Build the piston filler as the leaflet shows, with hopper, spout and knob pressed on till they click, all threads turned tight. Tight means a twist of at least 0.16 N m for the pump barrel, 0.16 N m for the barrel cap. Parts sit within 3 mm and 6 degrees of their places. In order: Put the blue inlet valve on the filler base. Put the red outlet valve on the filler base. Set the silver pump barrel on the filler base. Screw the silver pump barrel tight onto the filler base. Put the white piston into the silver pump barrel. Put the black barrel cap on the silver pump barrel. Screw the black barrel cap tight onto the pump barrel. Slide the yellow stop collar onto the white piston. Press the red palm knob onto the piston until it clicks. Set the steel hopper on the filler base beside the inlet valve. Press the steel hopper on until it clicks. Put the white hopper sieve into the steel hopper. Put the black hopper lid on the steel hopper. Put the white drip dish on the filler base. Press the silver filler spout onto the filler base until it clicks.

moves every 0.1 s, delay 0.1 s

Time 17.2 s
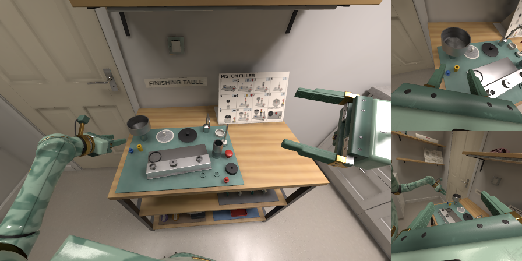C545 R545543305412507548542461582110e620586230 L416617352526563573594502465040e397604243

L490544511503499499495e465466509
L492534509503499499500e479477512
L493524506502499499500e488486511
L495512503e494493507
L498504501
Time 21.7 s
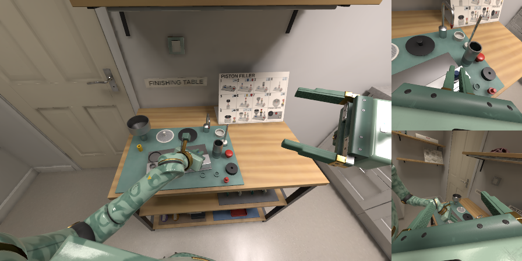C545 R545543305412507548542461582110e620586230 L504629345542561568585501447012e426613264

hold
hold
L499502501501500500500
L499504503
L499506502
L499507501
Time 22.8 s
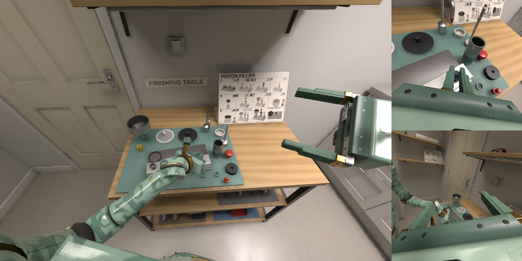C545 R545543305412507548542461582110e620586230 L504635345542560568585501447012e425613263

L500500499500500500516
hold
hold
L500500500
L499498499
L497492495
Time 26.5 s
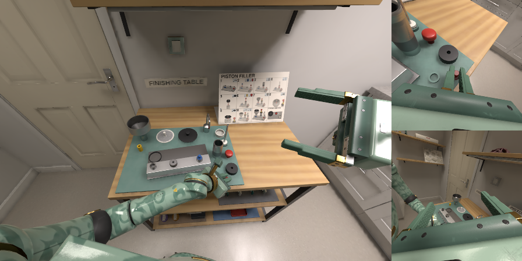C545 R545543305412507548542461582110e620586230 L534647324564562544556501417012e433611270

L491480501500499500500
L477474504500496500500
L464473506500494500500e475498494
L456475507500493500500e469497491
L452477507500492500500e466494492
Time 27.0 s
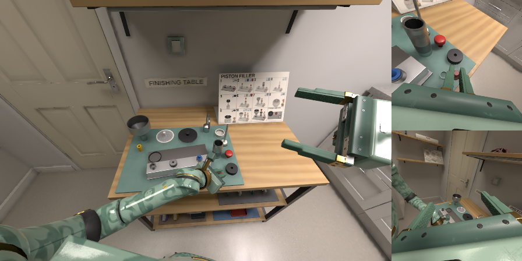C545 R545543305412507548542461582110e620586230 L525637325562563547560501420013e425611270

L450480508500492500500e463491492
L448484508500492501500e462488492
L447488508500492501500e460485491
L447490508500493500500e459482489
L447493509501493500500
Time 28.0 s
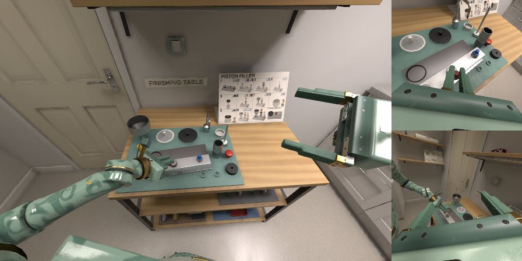C545 R545543305412507548542461582110e620586230 L470626334547562563580501440012e384591258

L463503505500495501500
L475503504500496501500
L488502502
L496501501
hold
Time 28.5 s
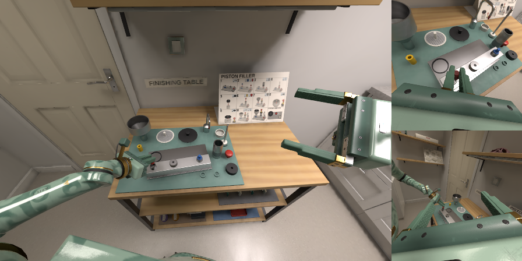C545 R545544305412507548542461582110e620586230 L453627336541563566585501447012e376581254

hold
L500506499
L499512498
L499513498501500499500
L500511499
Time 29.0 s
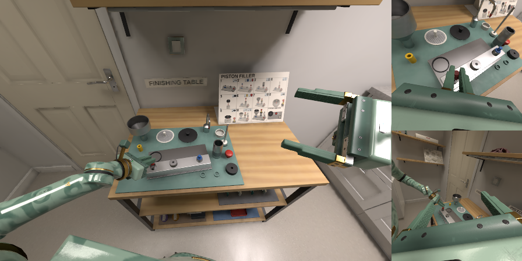C545 R545544305412507548542461582110e620586230 L452630336541563566585501447012e376582253

L500510500500500500500
L500509500
L500506500
hold
hold
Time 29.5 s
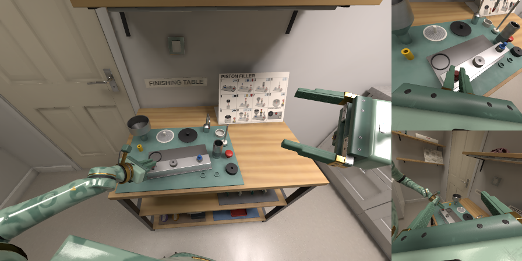C545 R545544305412507548542461582110e620586230 L452635336541562567585501447012e377585252

L500501500500500500516
hold
hold
hold
L498494496
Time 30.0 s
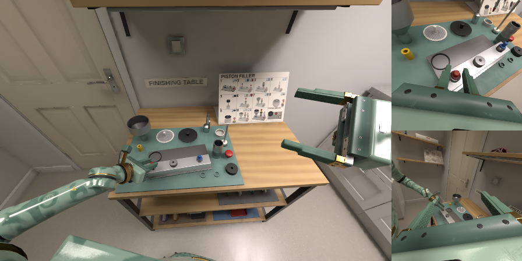C545 R545544305412507548542461582110e620586230 L452635336541562567585501447028e378585252

L494486491
L496479488
L504475488500501500500e492489499
L519481496499502501500e504506507
L536491508499503501500e522527519
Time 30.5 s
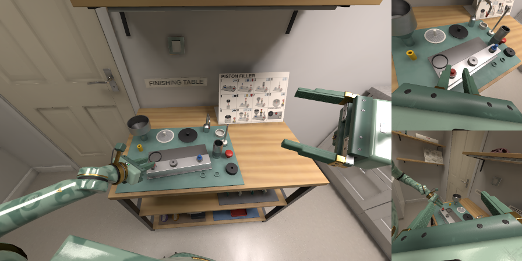C545 R545543305412507548542461582110e620586230 L453626331542562566584501446028e374579251

L548499516498504501500e535538527
L551502517498505501500e541538531
L552501517498505501508e544532531
L552501517498504501500e546527530
L551501517499504501509e547521529
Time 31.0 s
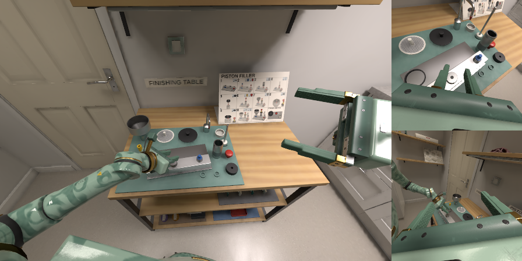C545 R545543305413507548542461582110e620586230 L478626340545565561580501440036e391596264

L551502516499504501500e547516528
L551501517498504501508e548511528
L551501517498504501500e548507527
L549502516498504501509e546503524
L547502515499504501500e544499522
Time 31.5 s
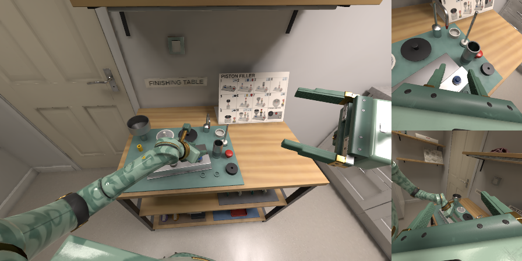C545 R545543305413507548542461582110e620586230 L506627349548568555575501434062e417604279

L539501513499503501505e537496518
L529501510499502501500e528496512
L517501506
hold
L500500500
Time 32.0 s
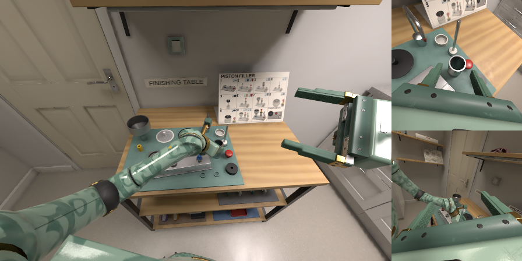C545 R545543305412507548542461582110e620586230 L522628354549570552572501431066e434603288

hold
hold
L503506503
L506513507
L509518509
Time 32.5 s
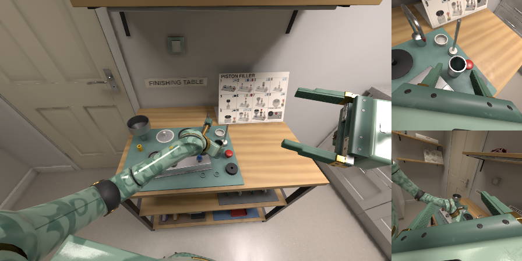C545 R545543305412507548542461582110e620586230 L523629356549570552572501431066e435603288

L510519510
L508515509
L505511506
L503505502
hold
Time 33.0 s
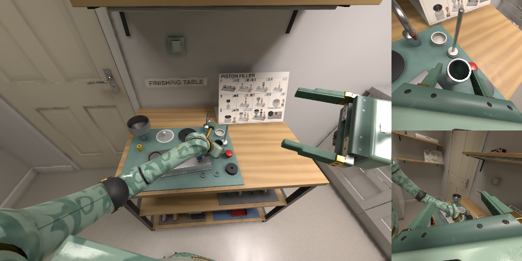C545 R545543305412507548542461582110e620586230 L527638360549570552572501431066e440602289

L500499500
L499500500500501500460
L499500500500501500460
L500500500500500500460
L500500500500499500490
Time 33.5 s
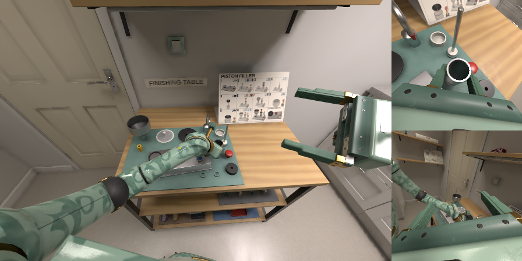C545 R545543305412507548542461582110e620586230 L527638360549570552572501430046e440601290

L500500500500500500490
L500500500500500500490
hold
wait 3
L495490502
L488479505
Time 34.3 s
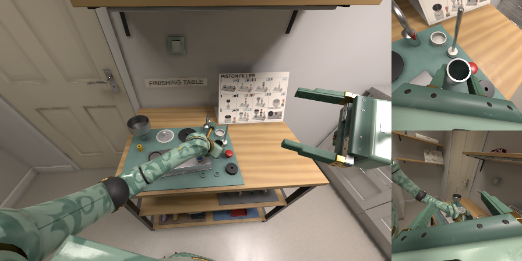C545 R545543305412507548542461582110e620586230 L526638360549570552572501431046e440601290

L475470509e480495506
L462468510e470493505
L454469507e461492503
L451471503e457490500
L449478494e453491493
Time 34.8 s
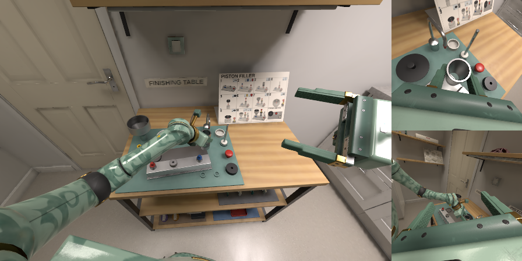C546 R545543305412507548542461582110e620586230 L509623363549570552572501431046e428598292

L449482486e450491487
L451489477e449492479
L454493469e450491474
L461498463e454490469
L469501460
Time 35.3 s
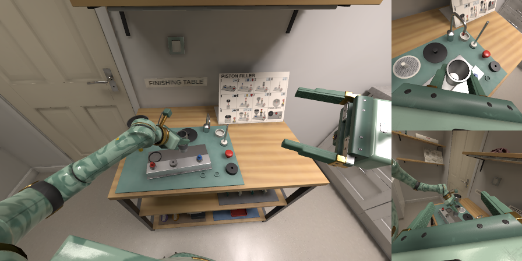C546 R545543305412507548542461582110e620586230 L483617352549570552572501431046e402594283

L479502467
L487502476
L494501487500501500500
hold
hold
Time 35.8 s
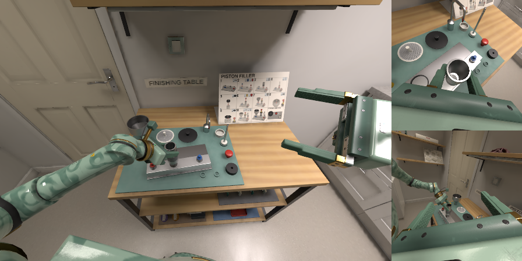C545 R545544305412507548542461582110e620586230 L475618340549570552572501430046e388589272

hold
L499505499
L498510499
L498511499
L499509499
L500508500
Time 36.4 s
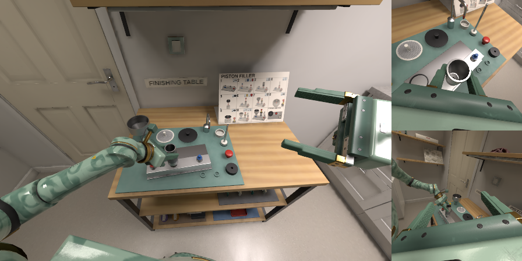C545 R545543305412507548542461582110e620586230 L475622340549570552572501430046e388590271

L500508500
hold
L499501500
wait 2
L499501500500500500514
L499502500500500501500
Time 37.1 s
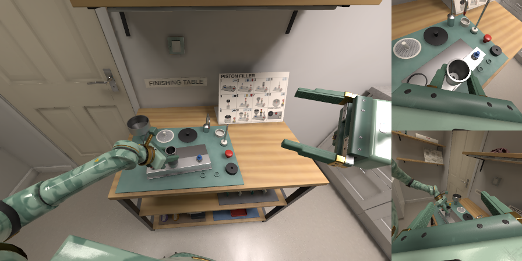C545 R545544305412507548542461582110e620586230 L475625340549570552572501430046e388591270

L500501500498500503500e505503503
L500501500494500506500
L500501499490500509500
L499502499488500511500
L499502498487500512500
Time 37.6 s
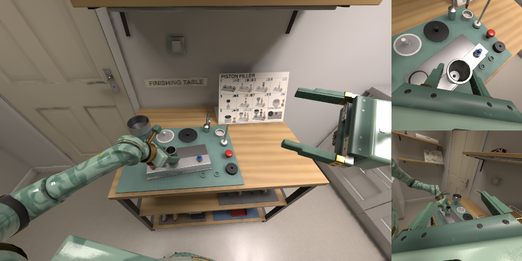C545 R545544305412507548542461582110e620586230 L475626340543578546572501430060e391591274

L499502498486500513500
L499501498486500514500
L499501498486500514500
L499501498486500513500e523494526
L499500498486500513500
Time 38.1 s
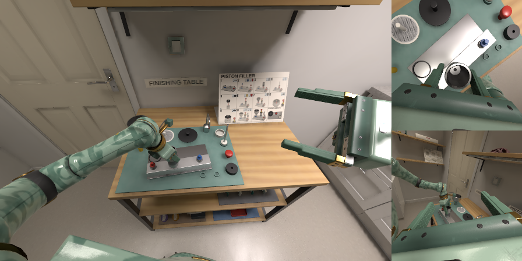C545 R545544305413507548542461582110e620586230 L474627339523594525572501430060e400588289

L499500498487500513500
L498499498488500512500
L498499498491500509500
L499499499494496506500
L500499499496478503500
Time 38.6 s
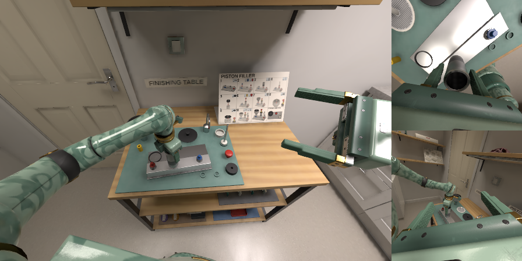C546 R545544305413507548542461582110e620586230 L473627338502600503572501430060e410583300

L500499499498458501500
L499500500500448501500e498495503
L499500500500446501500
L500499500500446500500
L500499499500446500500
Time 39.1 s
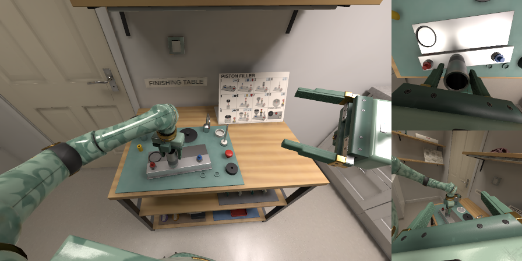C545 R545543305412507548542461582110e620586230 L473627338498600500600502494060e411579303

L500500499500446500500e498496502
L500500500500446500500
L500500500500446500500
L500499500500446500500
L500499499500446500500e499495502
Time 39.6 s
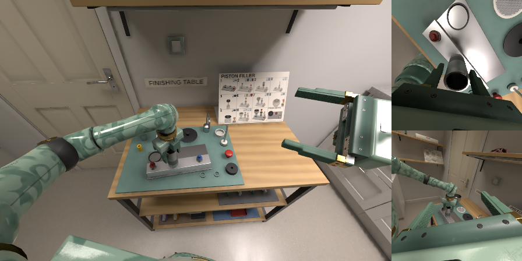C545 R545543305412507548542461582110e620586230 L473627338499600500559501581060e410576305

L500499499500446500500
L500499500500446500500
L500500500500446500500
L500500500500446500500
L500499500500446500500e500497502
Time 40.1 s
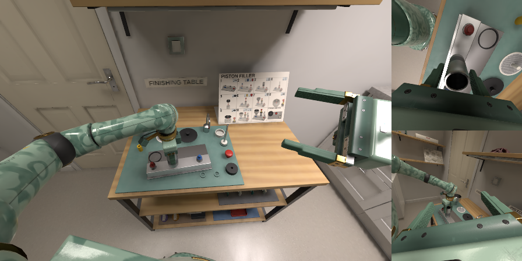C545 R545543305412507548542461582110e620586230 L473627338499600500464499593060e409573306

L500499499499446500500
L500500499499449500500
L500500500500468500500
hold
L500499499500498500500
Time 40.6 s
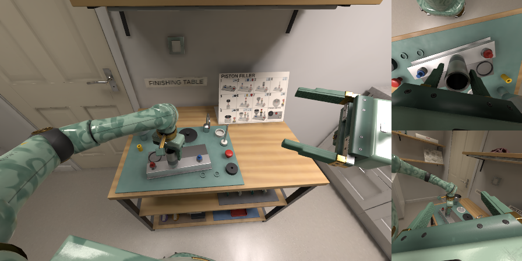C545 R545543305412507548542461582110e620586230 L473626338499600500405499532060e408570307

L499499499500500500500
hold
L500500500500497500500
L501500500500478500500
L500499500500458500500
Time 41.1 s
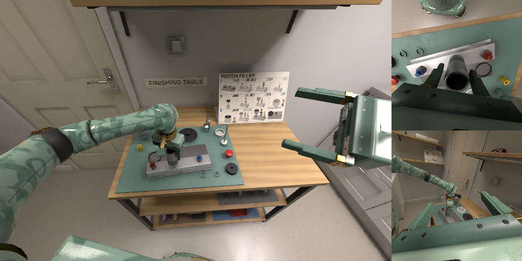C545 R545543305412507548542461582110e620586230 L473626338499600500404499529060e408570307

L500499500500448500500
L500500499500446500500e499497501
L500500499500446500500
L500499500500450500460
L500499500500469500460
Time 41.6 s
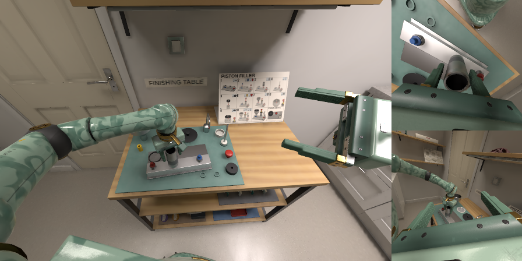C545 R545543305412507548542461582110e620586230 L473627338499600500418499443060e408568308

L500500499500493500460
L500500499500522500490
L500500499500544500490
L500500499500555500490
L500500500500557500500e501509496
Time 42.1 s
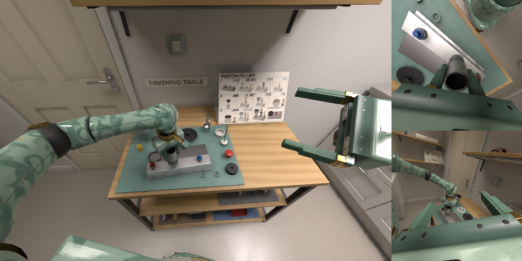C545 R545543305412507548542461582110e620586230 L473626338499600500415499448046e408567308

L500500500500556500500
L500500500500556500500
L500500500500556500500
L501500500500557499500
L501500500500557499500
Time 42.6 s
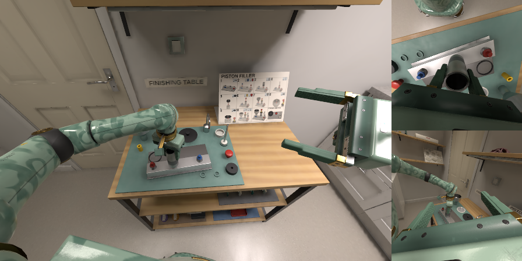C545 R545543305412507548542461582110e620586230 L473627338498600500412498547046e408571307

L501500499500556500500
L501500499500556500500e502509496
L501500499499556500500
L501500499499557500500
L501500499499557500500
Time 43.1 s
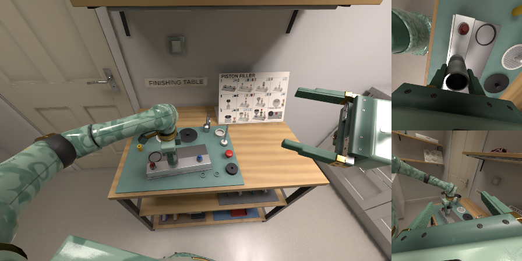C546 R545543305412507548542461582110e620586230 L473627338498600501496499600046e409574305

L501500499499556500500
L501500499499556500500
L501500498499556500500e503508496
L501500498499557500500
L501500498499557500500
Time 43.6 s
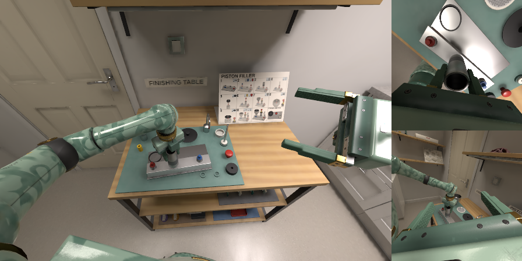C546 R545543305412507548542461582110e620586230 L473627338499600501584501554046e410577304

L500500498499556500500
L500500498499556500500
L500500498499557500500e504508497
L500500498500557500500
L500500498500556500500
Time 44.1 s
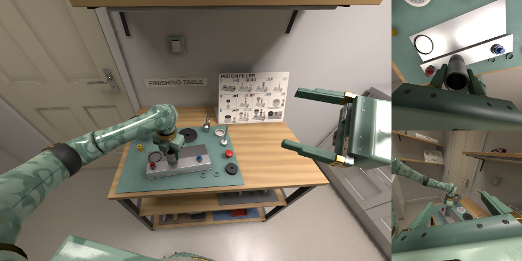C546 R545544305412507548542461582110e620586230 L473627338499600500589501454046e411580302

L500500499500556500500
L500500499500553500500e504507496
L499500499500533500500
L499500499500512500500
hold
